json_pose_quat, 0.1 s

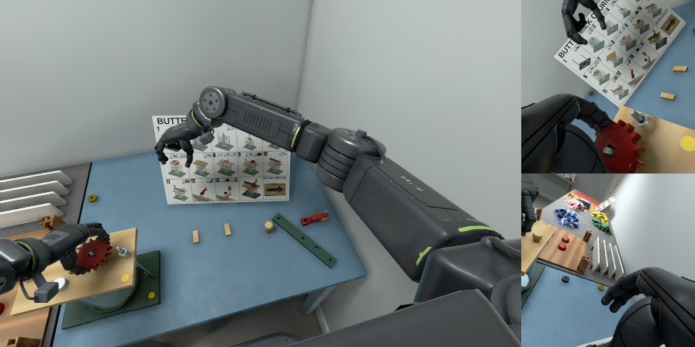R 580 89 263, -15 23 -96, 36 92 16, 46, tips 13 10 104, 20 68 105, 5 69 105, -9 34 55, -18 33 50. L 393 276 232, 1 2 -100, -90 45 0, 55, tips 12 -7 105, 20 -74 106, 6 -75 105, -8 -35 48, -18 -35 43. Base. Camera 127 -17 739, 60 -16 -79, -25 -97 0
{"right": {"position": [0.580, 0.089, 0.263], "rotation": [0.096, -0.177, -0.975, -0.100], "gripper": 0.046, "thumb": [0.013, 0.010, 0.104], "index": [0.020, 0.068, 0.105], "middle": [0.005, 0.069, 0.105], "ring": [-0.009, 0.034, 0.055], "little": [-0.018, 0.033, 0.050]}, "left": {"position": [0.393, 0.276, 0.232], "rotation": [0.011, -0.526, 0.850, 0.004], "gripper": 0.055, "thumb": [0.012, -0.007, 0.105], "index": [0.020, -0.074, 0.106], "middle": [0.006, -0.075, 0.105], "ring": [-0.008, -0.035, 0.048], "little": [-0.018, -0.035, 0.043]}, "base": [0.000, 0.000, 0.000]}

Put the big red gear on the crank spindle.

{"right": {"gripper": 0.045, "thumb": [0.013, 0.011, 0.104], "index": [0.020, 0.069, 0.105], "little": [-0.018, 0.033, 0.049]}, "left": {"position": [0.393, 0.276, 0.229], "rotation": [0.011, -0.525, 0.851, 0.004], "gripper": 0.040, "thumb": [0.013, -0.018, 0.104], "index": [0.020, -0.068, 0.106], "middle": [0.005, -0.069, 0.105]}}
